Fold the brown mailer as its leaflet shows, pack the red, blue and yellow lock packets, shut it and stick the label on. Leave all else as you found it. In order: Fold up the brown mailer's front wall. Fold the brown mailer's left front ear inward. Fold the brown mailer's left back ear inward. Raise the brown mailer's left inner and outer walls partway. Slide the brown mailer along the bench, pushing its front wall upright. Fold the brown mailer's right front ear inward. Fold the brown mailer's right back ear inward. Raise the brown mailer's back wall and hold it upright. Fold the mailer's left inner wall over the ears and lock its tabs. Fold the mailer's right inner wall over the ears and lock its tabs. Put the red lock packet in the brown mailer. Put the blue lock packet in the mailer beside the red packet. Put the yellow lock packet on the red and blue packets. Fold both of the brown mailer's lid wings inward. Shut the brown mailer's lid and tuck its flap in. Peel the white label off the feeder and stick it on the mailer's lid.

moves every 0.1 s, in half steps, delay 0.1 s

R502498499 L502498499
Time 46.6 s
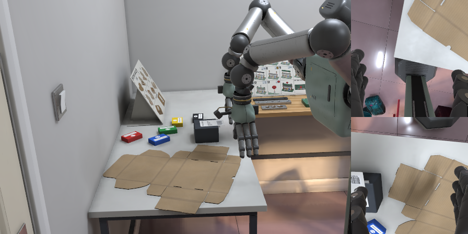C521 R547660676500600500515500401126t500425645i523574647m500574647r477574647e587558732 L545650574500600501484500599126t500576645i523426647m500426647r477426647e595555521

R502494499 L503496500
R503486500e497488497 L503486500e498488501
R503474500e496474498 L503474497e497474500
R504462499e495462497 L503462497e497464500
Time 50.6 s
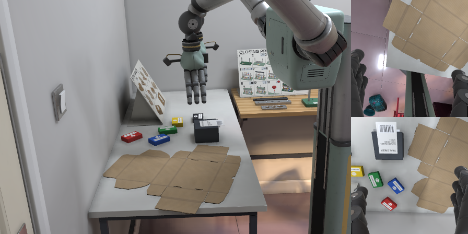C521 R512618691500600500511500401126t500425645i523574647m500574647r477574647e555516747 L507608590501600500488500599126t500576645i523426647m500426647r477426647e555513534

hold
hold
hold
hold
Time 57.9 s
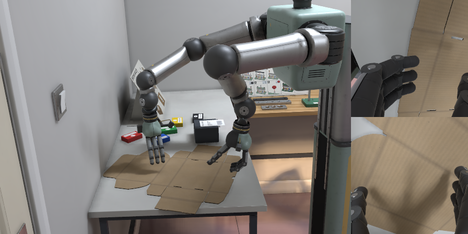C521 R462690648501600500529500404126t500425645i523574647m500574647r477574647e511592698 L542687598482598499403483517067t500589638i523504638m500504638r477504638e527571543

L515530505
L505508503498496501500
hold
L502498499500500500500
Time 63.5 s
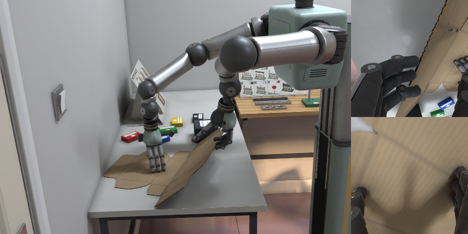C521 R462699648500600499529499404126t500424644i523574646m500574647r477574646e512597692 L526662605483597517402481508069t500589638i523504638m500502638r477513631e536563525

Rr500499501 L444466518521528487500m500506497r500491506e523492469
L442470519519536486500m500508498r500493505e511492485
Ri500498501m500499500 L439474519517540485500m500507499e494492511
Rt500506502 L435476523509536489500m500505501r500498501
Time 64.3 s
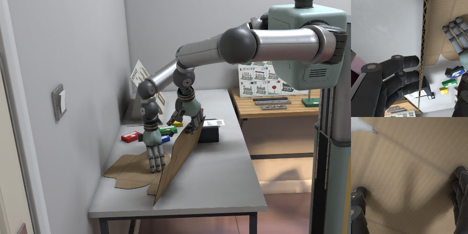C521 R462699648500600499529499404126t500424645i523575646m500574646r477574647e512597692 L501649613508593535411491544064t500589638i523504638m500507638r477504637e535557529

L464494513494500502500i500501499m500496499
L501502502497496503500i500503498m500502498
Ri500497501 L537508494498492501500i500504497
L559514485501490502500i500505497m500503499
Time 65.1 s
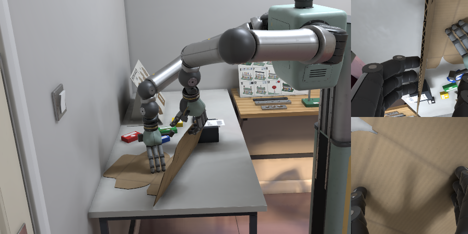C521 R462699648500600500529500404126t500424645i523574646m500574646r477574646e512597692 L508652613504595531409491541067t500589638i523506636m500503638r477504637e536558527

L558540481i500496503
Ri500496502 L556548482i500495503
Rt500506503r500498500 L552548484
Ri500496501 L539540487i500499500
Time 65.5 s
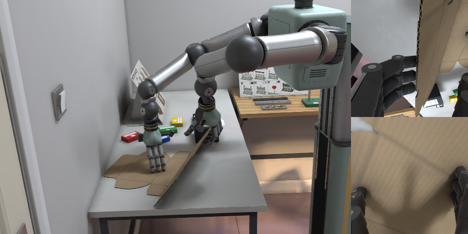C521 R462699648500600500529500404126t500424645i523574647m500574646r477574646e512597692 L521660608504595532409491541067t500589638i523503638m500504638r477504637e540564520

Rm500498501 L527530492i500502499
Rr500499501 L513514497r500500501
hold
L498500501i500501499
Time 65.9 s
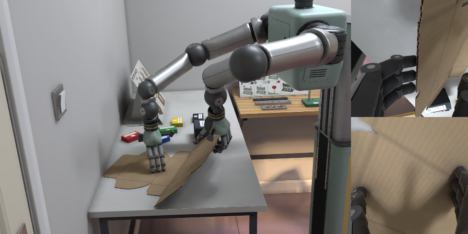C521 R462699648500600500529500404126t500424645i523574646m500574647r477574646e512597692 L527667606504595532409491541067t500589638i523503638m500504638r477504638e542568518

Lr500501499
Rt500507503 Lr500501498
Lr500502497
R510504502500502500500
R520472504500508500500t500507502 Lr500502498
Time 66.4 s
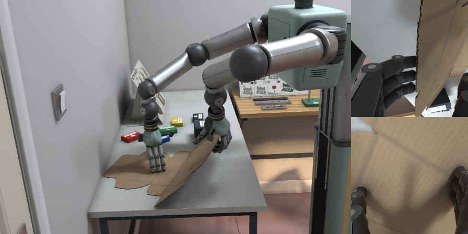C521 R462699648500600500529500404126t500424645i523574646m500574647r477574647e512597692 L527667606505595532409491541067t500589638i523504637m500504638r477504637e542568518

R548448509502522499500 Lr500501500
R581436514500542500500t500500499i500501500m500501500r500501500e502470581 Lr500500501
R607444518500554500500t500495498i500503499e502458578 L507498502500500500500r500499502
R615448519500560500500t500494498e501446565
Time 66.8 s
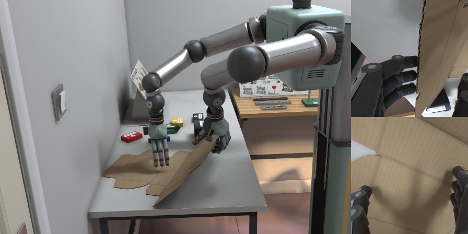C521 R471691649500600500512500401125t500430647i523571648m500573647r477573647e512594705 L526667606505595532409491541067t500589638i523504637m500504638r477505637e542568518

R613470513502554499500e500448543 L503500500
R610502504500542497500e501472523
R584520498500526497500e504502510 L497498500
R543516497 L497496503
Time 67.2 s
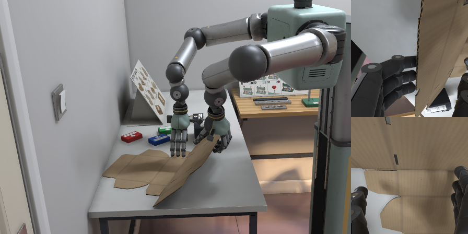C521 R495685652499600501474500403126t500425645i523574647m500574647r477574647e513584716 L527667606505595532409491541067t500589638i523504637m500504638r477504638e542568518

R520514496 L506506500
R522520494 L522528494r500501499
R526530493 L532546491m500502499r500502498
R526536493 L530554492m500504498r500503497
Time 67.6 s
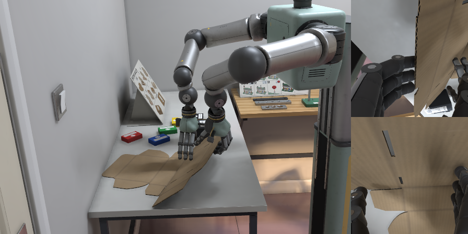C521 R501688651500600500469500405126t500424645i523574646m500574647r477574647e514587717 L528669606505595531409492541068t500589638i523504637m500502638r477503639e542570517

R523538493 L522554494m500506497r500505496e501532502
R520540493 L513554497m500508496r500507496e498528504
R516536494 L504546502m500509495r500508496
R513530497i500498501 L500536503
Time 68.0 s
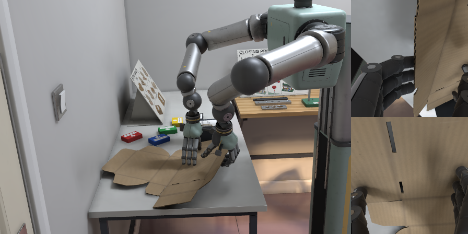C521 R505694650499600499468499405126t500424645i523575646m500574647r477574647e515591716 L534682604505595531409492541068t500589638i523504637m500503638r477503637e543577517

R509524498 L497528503
R507524499 L497526503
R507520499504498499500 L488514505
R506516500i500497502 L472492511m500496501r500496502
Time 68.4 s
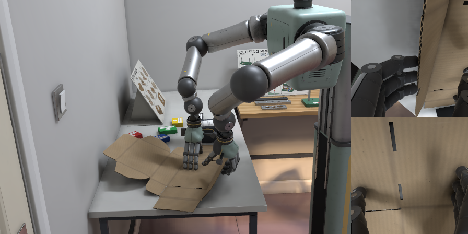C521 R506699649500600499468499405126t500423644i523575646m500574647r477574647e515594715 L534689604505595531409492541064t500589638i523504637m500507637r477507636e543582518

Rt500502501 L458482516m500494502r500492504
Ri500497501m500500499r500499500 L452484518m500493502r500490505
Rt500503501 L449494518m500497500r500493504
L449504518i500505497m500501498r500499501
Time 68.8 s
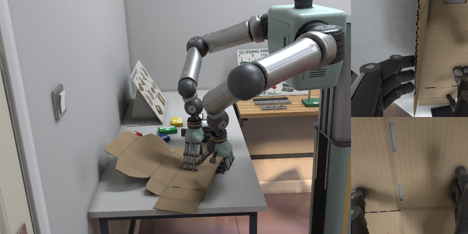C521 R506699649499600500468499405126t500423644i523575647m500574647r477575647e515594714 L528688606505595532409492541070t500589638i523501639m500500639r477500639e540581521

Rr500499500 L455510515i500510495m500504498r500504498
Rt500504502 L465512512i500511495m500504499r500506497
L480510507
L490504504i500510495
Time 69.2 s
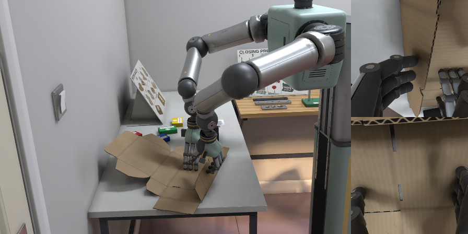C521 R506699649500600500468500405126t500423644i523575646m500574646r477575646e515594714 L519689609505595531409492541068t500589638i523503638m500502637r477501639e537582526

Rt500505502i500496501m500500501r500498501
hold
Li500506495
Rt500505502i500496502m500499501 Li500504496
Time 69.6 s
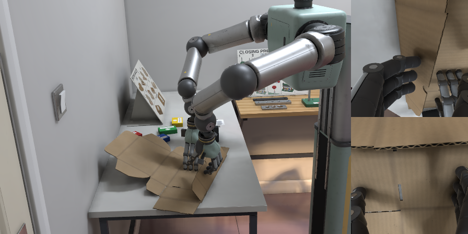C521 R506699649500600500468500405126t500423644i523575646m500575646r477575646e515594714 L519690609505595531409492540067t500589638i523506637m500504637r477503638e537582526

Li500502497
R504516502 L496498501i500499499
R504518502t500506502r500497501 Li500497500
Ri500495502 Li500496502
Rm500498500 L497500500500500500500i500497503
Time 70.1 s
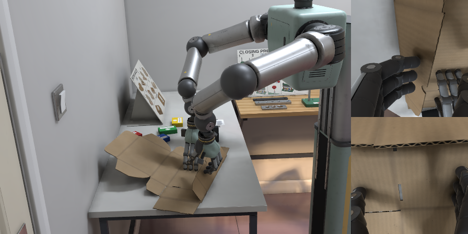C521 R506699649499600500468500405126t500423644i523575646m500575647r477575646e515594714 L518690609505595532409491541067t500589638i523504636m500504637r477503638e536582526

Rt500506503 Li500499503
Li500502502
Rt500507504m500498501r500497502 L505484496t500482508i500450509m500456510r500456509
L515454490t500463507i500436505m500446510r500447509
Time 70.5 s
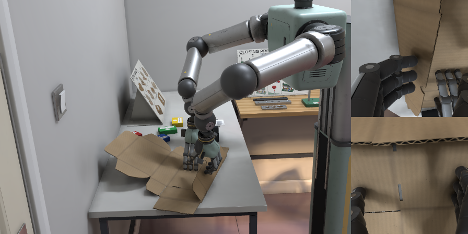C521 R506699649500600500468499405126t500423644i523574646m500574646r477574646e515594714 L518690609505595531409491540067t500589638i523502638m500504637r477503638e536582526

Rt500508503i500495502 L517430474500496500500t500471506i500433499m500453506r500453506e518448466
Rt500508503 L516416454499490498500t500486501i500466497m500469500r500469500e532444451
L511432443497476497500t500500499i500490500m500481499r500481499e543458443
Rt500508503 L508466440495458497500t500508499i500500502m500484499r500485499e545480448
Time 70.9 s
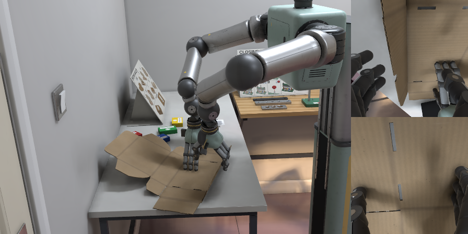C521 R506699649500600500468500405126t500423645i523574646m500574646r477574647e515594714 L521677603504595531408492537090t500559646i523435644m500451648r477451648e541573519

Rr500496501 L505494442493446498500t500509499i500498502m500487499r500487499e540496457
Rm500498501 L505504445492442497500t500509500i500494502m500489500r500488500e533502465
Rt500509503 L505506448493442495500t500510500i500492501r500490500e530504474
L505506448492444497500t500507500m500493500r500493500e527504473
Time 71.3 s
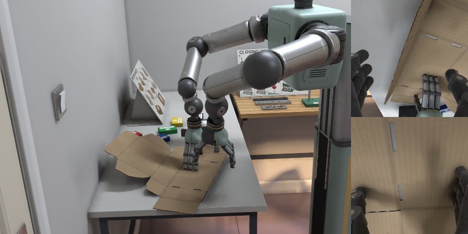C521 R506699649499600500468500405126t500423645i523574646m500574646r477574646e515594714 L522673590495596527400494501117t500567645i523431646m500433647r477433647e550571509

L505504448493444498500t500505500i500498500r500497500e527500476
Ri500494502 L505506448492442497500
Rr500496502 L503504449492442497500
Rt500510504 L502504448492442497500
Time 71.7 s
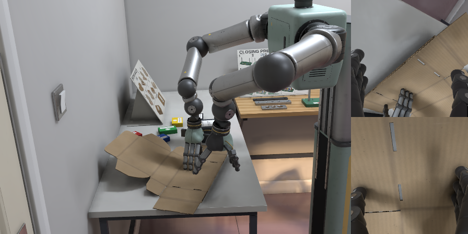C521 R506699649499600500468500405126t500423644i523574646m500574646r477574646e515594714 L523674579488598518409496460126t500575645i523426647m500425647r477426647e556571504

Ri500494503 L503504449493442498500
L505504448493444498500
L505504448492444497500
Rt500510504m500497501 L504506446492442497500e503496500
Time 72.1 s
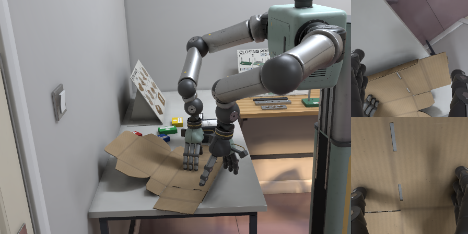C521 R506699649499600500468500405126t500424644i523574647m500574646r477574647e515594714 L523675567485599506434495425126t500576645i523426647m500425647r477426647e560572501

L501506456495448497500
L501502467495462497500
Rt500511504 L503500479496476498500
Ri500494502 L501500492
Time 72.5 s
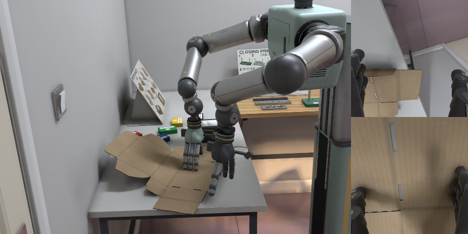C521 R506699649500600500468500405126t500424645i523574647m500574646r477574647e515594714 L524676557487599496466492406126t500576645i523426647m500425647r477426647e561571500

hold
Rr500495502 L501500502500500500500
Rm500497502
Ri500493502 L499516498
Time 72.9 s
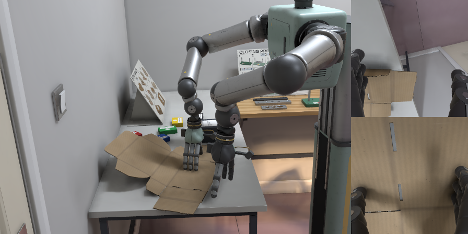C521 R506699649500600500468500405126t500424645i523574647m500574646r477574647e515594714 L524676555487599495470492405126t500576645i523426647m500425647r477426647e562571500

L493546492499502498500
Rt500511504 L488566492
Rt500512505m500497501 L480570496500502500500
L466554506e472524522
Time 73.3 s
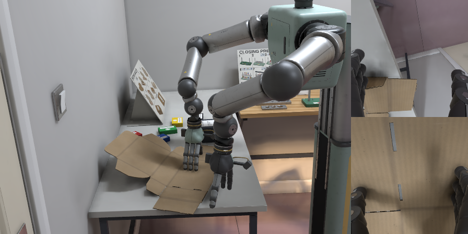C521 R506699649499600500468500405126t500424645i523574647m500574647r477574647e515594714 L522687554488599495469491405126t500576645i523426647m500425647r477426647e560576501

Ri500494502 L445526519e457512535
L433508530e451506541
Rr500496501 L434500537e452504542
L443498547e450504549
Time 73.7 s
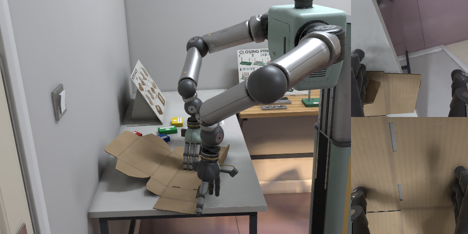C521 R506699649499600500468500405126t500424645i523574646m500574647r477574647e515594714 L510693558488599495469492405126t500576645i523426647m500425647r477426647e552580508

L456498560503500500500
L467500569504500499500
Rm500497501 L477500574504500499500t500500499r500499499
Rt500513504 L494502572
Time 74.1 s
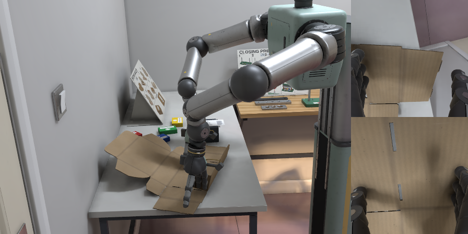C521 R506699649500600500468500405126t500424645i523574646m500574647r477574646e515594714 L501693571488599497468494405126t500575645i523426647m500426647r477427647e542581518

L515500569
Rm500497501 L535500555t500501500i500494498
L539500529i500494497
Rr500495502 L529500512i500495497
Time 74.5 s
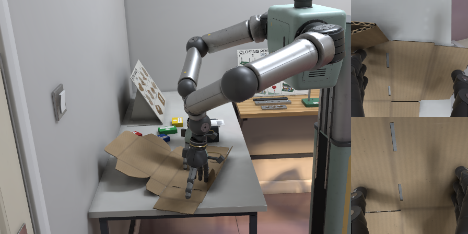C521 R506699649500600500468500405126t500424645i523574646m500575646r477574646e515594714 L505693584489599498468494405126t500576645i523428647m500426647r477426646e537584526

L515500502i500496498
L488498495e495492504
L454498490e491486508
Ri500493503m500496501 L436494466500498500500
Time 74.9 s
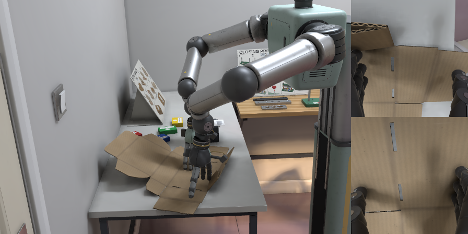C521 R506699649500600500468500405126t500424645i523574646m500575646r477575646e515594714 L505693584488599498469494405126t500576645i523423645m500426647r477426646e537584526

L442490431497496500500i500501501
Rr500494503 L438480424497486500500i500502501
Rm500496502 L421468449497470500500i500503501
Rm500496502 L402460477496458498500
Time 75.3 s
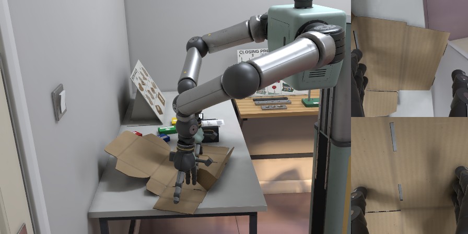C521 R506699649500600500468500405126t500424645i523574646m500574646r477574647e515594714 L491690571489599496476493403126t500576645i523424646m500426647r477426646e538581524

L394460494496454495500
L396470509497456497500
L399488522499466498500e451500620
L409500527499474498500e459506635
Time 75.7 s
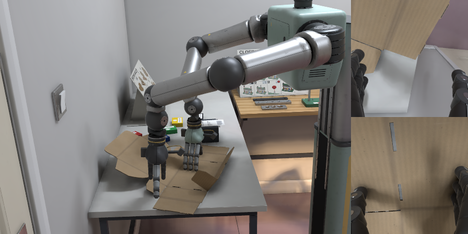C521 R506699649500600500468500405126t500425645i523574647m500574646r477574647e515594714 L468683571494599491508492401126t500576645i523426646m500426647r477426646e530580538

Re499506490 L423498525498482501500e473520627
L445506519500488503500
Rm500496502r500494502 L473530508
L494552500498498501500
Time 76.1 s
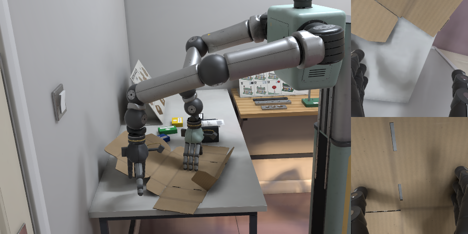C521 R506699649500600500468500405126t500425645i523574647m500574646r477574647e515593714 L453685576496599491519492402126t500576645i523426646m500426647r477426646e523583565

Rt500511504 L505548496
L511534498
L522512494
L533494492
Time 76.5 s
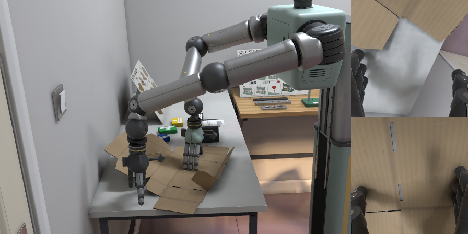C521 R506699649500600500468500405126t500425645i523574647m500574647r477574647e515593714 L455694576496599490520491402126t500576645i523426646m500426647r477426646e525591574

L544478493500508500500
Rr500494501 L555474499500518500500i500502501
L556478507502534499500
L549488516502550499500i500503502
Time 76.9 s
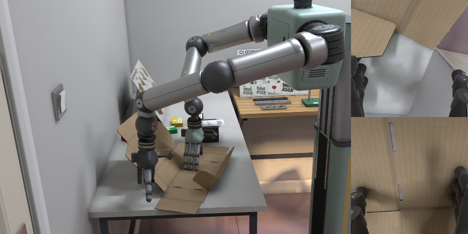C521 R506699649500600500469500405126t500425645i523574647m500574647r477574646e515593714 L463689576493599491513492401126t500576645i523424646m500426647r477426646e526585553

Rm500496501r500495502 L542502527500558497500i500503502
L533504535502556499500
L534504545503540500500
L537506548502520499500
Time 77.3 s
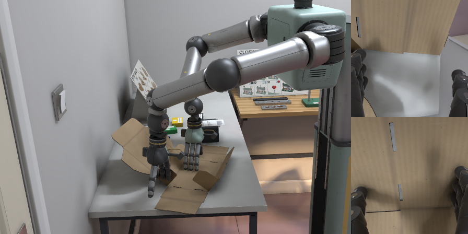C521 R506699649500600500469500405126t500425645i523574647m500574646r477573646e515593714 L471689582492600496474493404126t500576645i523428648m500427647r477426646e528582544

Rr500496502 L532510555502508499500i500498499
L522514558502504499500r500496499
L508520546r500495499
Rt500511504r500496502 L500518524r500496499
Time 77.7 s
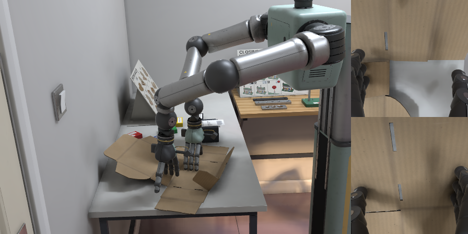C521 R506699649500600500469500405126t500425645i523574647m500574646r477573647e515593714 L477691593492600497468495405126t500576645i523426647m500426647r477427647e527583547

L505492490
Rr500496502 L513468457
L504468414498498501500
Rt500510505 L495484382e524476431
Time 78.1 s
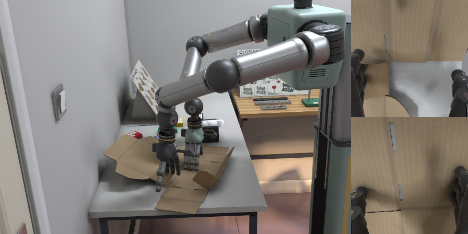C521 R506699649500600500469500405126t500425645i523574647m500574646r477574647e515593714 L478689589492600497468495405126t500576645i523426647m500426647r477424646e528583545

L507504369509494495500r500501500
Rt500510504r500497501 L525516371520488490500
Rm500497502 L538524371528484486500
L539526375531484486500r500501500
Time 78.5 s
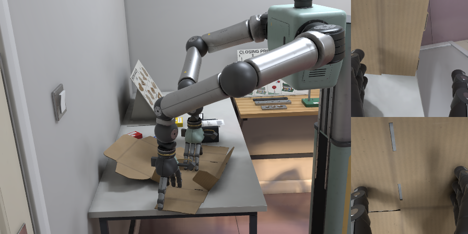C521 R506699649500600500469500405126t500425646i523574647m500573647r477573647e514593713 L481690561496600506474504403126t500576645i523426647m500426647r477425646e537580526

L539538378535480485500
Rt500510503i500495502 L536548389538476488500
Rm500497501r500498501 L528550417534476494500
L518546444527478498500
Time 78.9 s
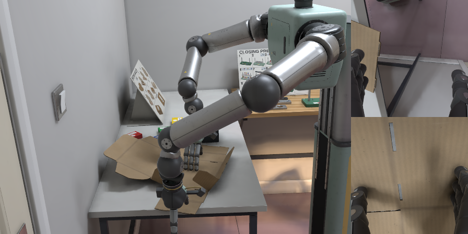C521 R506699649500600500469500405126t500425645i523574647m500574647r477573647e515593714 L489699536503595531491532406126t500576645i523426647m500426647r477426646e549587512

L507526478516488500500
Rt500509503 L502508496504496499500
Rm500497501
hold
